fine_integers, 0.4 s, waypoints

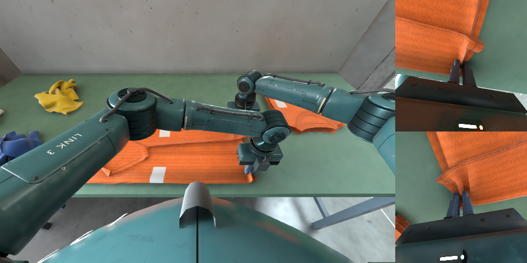R 544 -165 818, 0 -1 -100, 0 100 -1, 8. L 352 -173 817, 0 -1 -100, 0 -100 1, 8. Base. Head 0 48. Camera 107 0 1281, 67 0 -74, 0 -100 0
54429,-16517,81756,-60,-31412,142,794,35217,-17296,81737,31352,-73,-33,833,0,0,0,-10,8377

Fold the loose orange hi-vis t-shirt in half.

54384,-15890,85256,-242,-31356,31,623,35269,-16637,85185,31380,-107,-62,654,-65,-67,-7,-14,8377
